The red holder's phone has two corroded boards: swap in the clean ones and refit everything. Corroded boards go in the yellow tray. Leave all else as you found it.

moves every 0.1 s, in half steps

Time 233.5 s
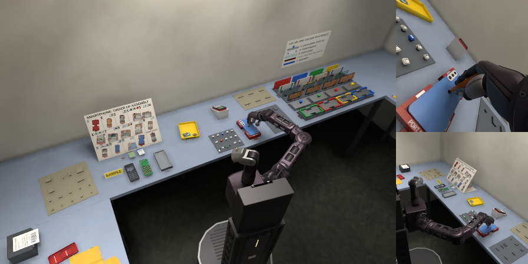C546 R594844606494598517438483576003t513531604i521549607m504545605r491536547l482535543e655808531

Rt500488500i500513499m500514500r500500501l500500501
R497502499t500491500i500512498m501514500r500498505l500498505
Rt500494500i499507498m501508500r500499504
Ri499500499l500499502
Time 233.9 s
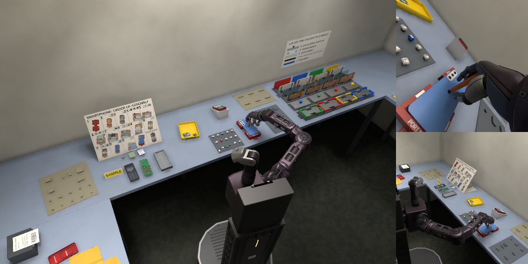C546 R594844606494598517438483576026t513521604i521560605m505559605r491534551l481533547e655808531

Ri499498500r500499503l501500501
R497500499t500495500i499503500m500504500l501500501
R497490499r500499503l501499502
R497478499498500501500i500504500l500500501
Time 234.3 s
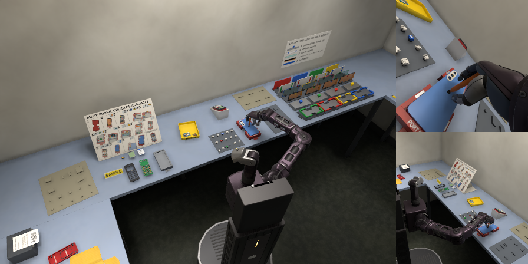C546 R594843606494598517438483576032t512517604i520562605m505562605r491533554l482532549e655808531

R497464499l500500502
R495456498r500500501
R495460498505498496500
R495468498511496489500e498480494
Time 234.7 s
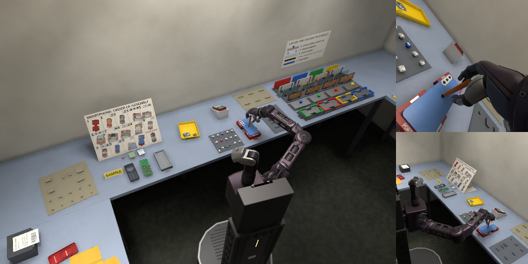C546 R593835606495598518437483576034t512516604i520563605m505562605r491533555l482533550e654806531

R496478495517494483500
R496484495522492479500
R493490494525490477500
R493492492526490474500
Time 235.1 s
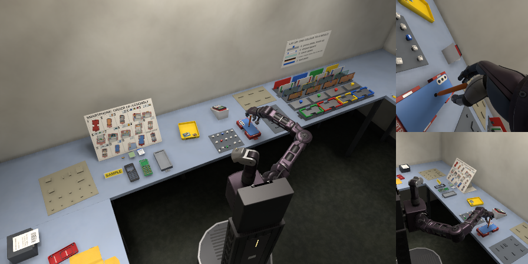C546 R593832606507594533430481569034t512516604i520563605m505562605r491533555l482533550e654803530

R493496492528490474500
R495498493528490474500
R495502493528490474500
R495502493528490472500
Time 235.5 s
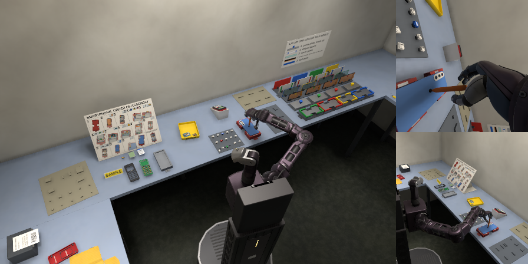C546 R593832605520583551422482560034t512516604i520563605m505562605r491533555l482533550e655803529

R495504493528488472500
R495504493528488474500
R497504493526490474500e505502496
R495504493526490474500
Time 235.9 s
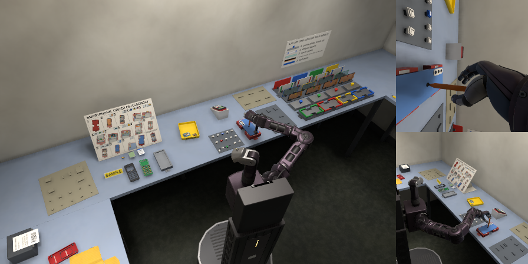C546 R593832605530567568415486551034t512516604i520563605m505562605r491533555l482533550e656804529

R495504493528490474500
R495506493528490474500
R497506493528490472500
R497506493528490472500
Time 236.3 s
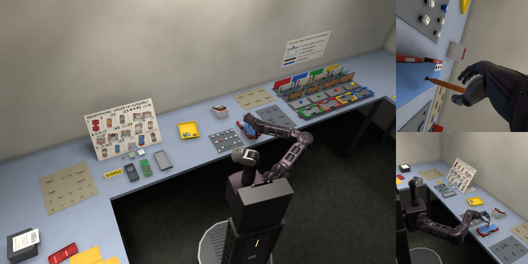C546 R592833604535547581410493543034t512516604i520563605m505562605r491533555l482533550e657806529

R495506493526490474500
R496504495524490478500
R499504496518492484500
R499502496511496489500
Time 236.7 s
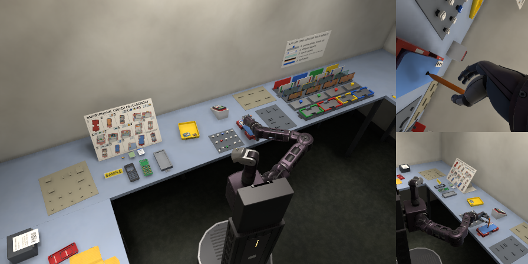C546 R592833604535529589407499537034t512516604i520563605m505562605r491533555l482533550e658809529

hold
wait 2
Rt500499500i500501501
Rt500494501i499508502m500493497
Rt500484501i496517501m499481483
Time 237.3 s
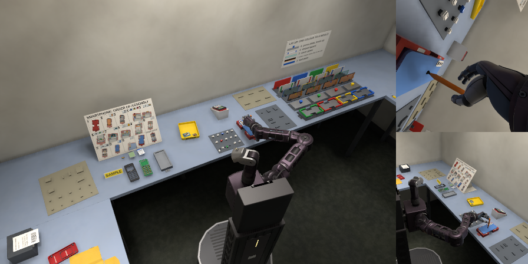C546 R592833604535528589407500537036t512515605i520565606m505561604r491533555l482533550e658809529

Rt500478500i495522499m500475467
Rt500479498i494518497m501482463
Rm501493476
hold
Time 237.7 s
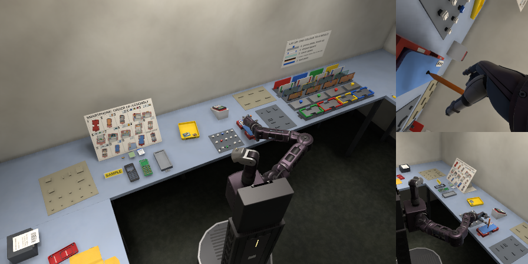C546 R592833604535528589407500537058t512491604i514587605m505537566r491533555l482533550e658809529

Rm500500496
hold
R499500503t500508501i499492499
R500502506502498499500t500512497i499488493
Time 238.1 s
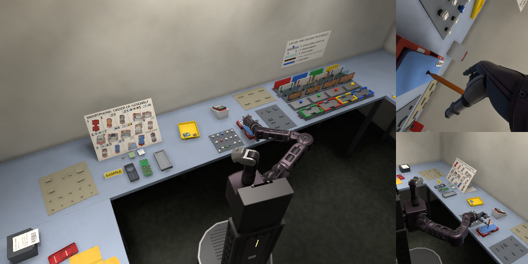C546 R592833604535528589407500537058t512491604i513586605m505537562r491533555l482533550e658809529

R502502510t500513494i500487491
R504502511t500512488i500489488
R505502513t500511489i501490492
R503504512t501511492i501490495
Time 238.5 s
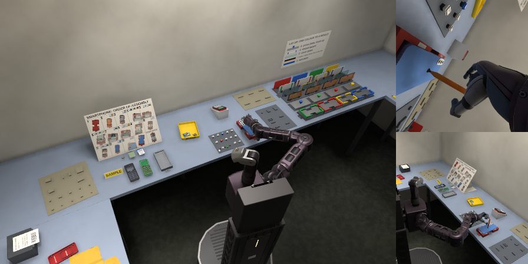C546 R593834606535527590407500536032t513508594i513568593m505537562r491533555l482533550e658810529

R501502508t501510496i501491498
R499500503t501509499i501488500
Rt501511500i501493501
Rt501508500i501495500
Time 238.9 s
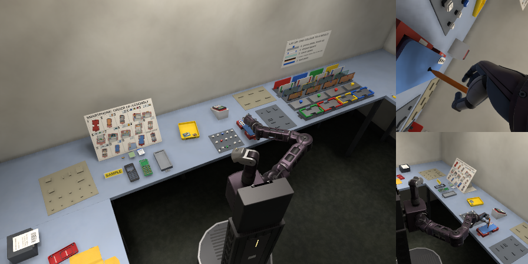C546 R593834608535527590407500536014t514520591i514556592m505536562r491533555l482533550e658810529

Rt500498500i501495500
Rt500498500i501494500
Rt500499500
Rt500503500i500495500
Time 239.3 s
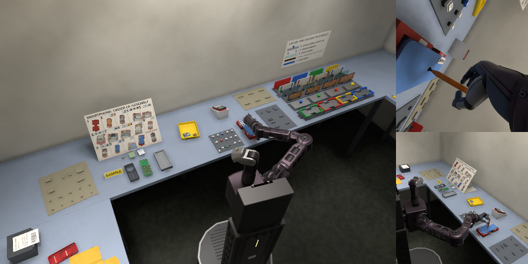C546 R593834608535527590407500536010t514521591i515550592m505536562r491533555l482533550e658810529

Rt500505500i500494500
Rt500505500
Rt500505499
Rt500504499i500500499
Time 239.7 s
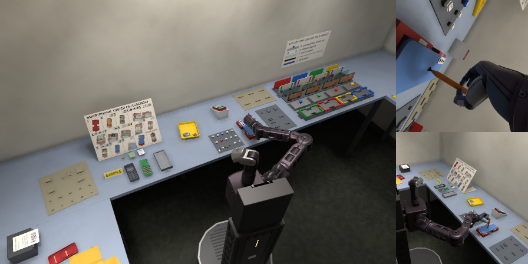C546 R593834608535527590407500536002t514526591i515546593m505536562r491533555l482533550e658810529

Rt500500499i500497498
Rt501502499i501494497m500500499r500501499l501500499
Rt501503498i502493496m500500497r500500497l501500498
Ri501494497
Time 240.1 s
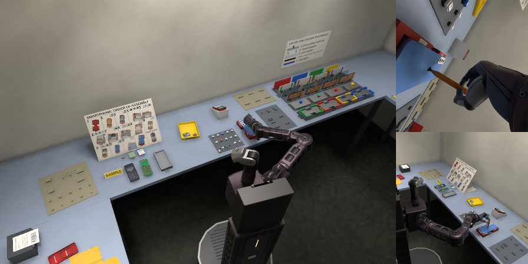C546 R593834608535527590407500536002t515526591i516545592m505536561r491534554l482533549e658810529

Rt500506498i501493497m500500497r500500498l501500498
Ri501493496m500500497r500500498l501500498
Rr500500498
Rm500500497r500500498l500500498
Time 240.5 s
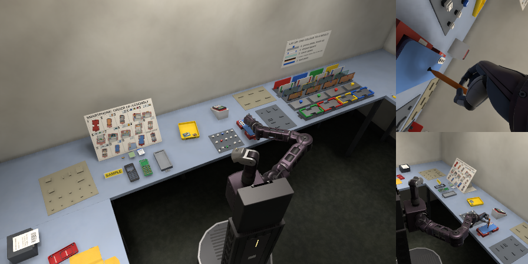C546 R593834608535527590407500536002t515526591i517545593m505536557r492534552l483533547e658810529

hold
R501500497501500502500m500500497r500500498l500500498
R507500495504500511500
R514500492508500520500
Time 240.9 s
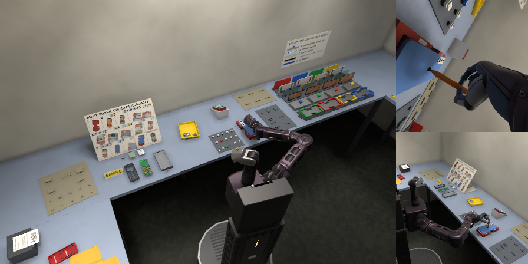C546 R594834608534527590407497536002t515526591i517545593m505537554r492533550l482533545e658811529

R518500491510500524500m500501499r500501498l500501499
R518502491510500524500
R515500494509500522500
R512498493507500519500
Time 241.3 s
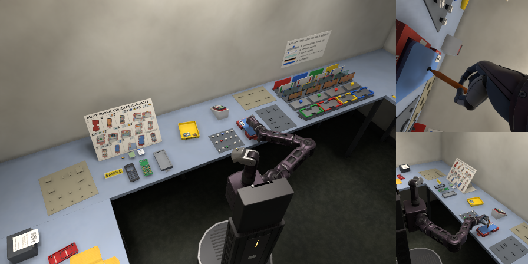C546 R597834606530527592409480535002t514527591i517545593m505537553r492534548l482534544e663816525

R507494495504500511500
R501486497502500506500t502505498r500501499l500501499
R497482499493502505500
R497480499486506508500e493474503
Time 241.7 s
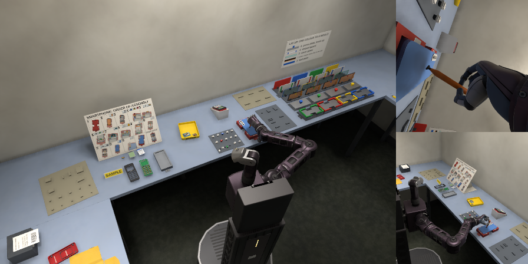C546 R598833606528528592410474536002t514527591i517544592m505537553r492535547l482535543e664817524

R496476501478512509500e490464506
R496472501472514511500
R494472500467516515500
R493470498467516515500
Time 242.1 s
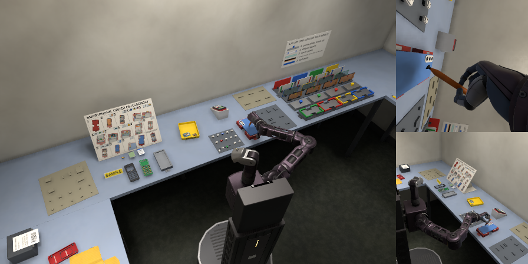C546 R598828606533546582416475548002t515526591i517544592m505537553r492535547l482535543e661810525

R491470499465516516500
R487472499465516516500
R480476497465516516500
R470478495468516517500
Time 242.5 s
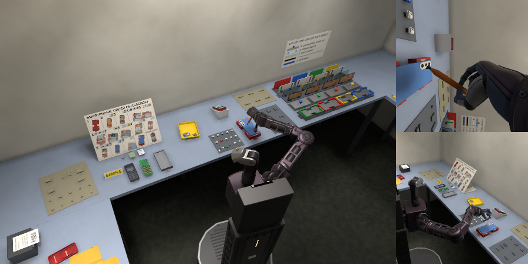C546 R596824606535568565425479562002t515526591i517544592m505537553r492535547l482535543e655802528

R458482491471516520500
R444490488473518524500
R425498484476518527500e446470528
R410504480477518528500e438470529
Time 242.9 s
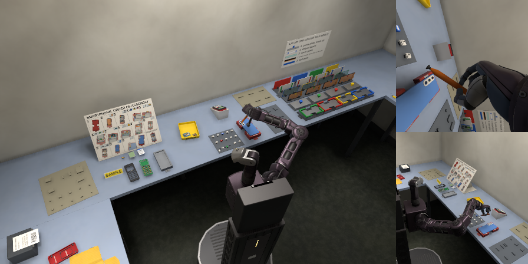C546 R585822603530583546436482574002t515526591i517544592m505537553r492535547l482535543e646796533

R403504478479518528500
R402504476476520527500
R402504476476520527500
R405506477477518528500
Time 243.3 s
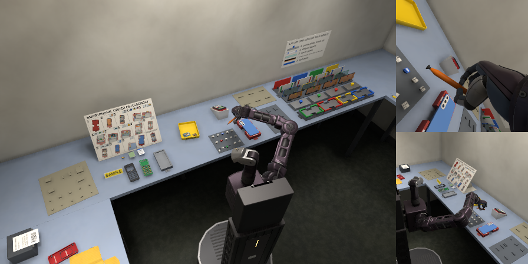C546 R566824598518594528450484585002t515526591i517544592m505537553r492535547l482535543e632792539

R405506477479518528500e430480515
R405506477479518528500e428474509
R404504475479518528500e428482509
R405506477477518528500e432498512
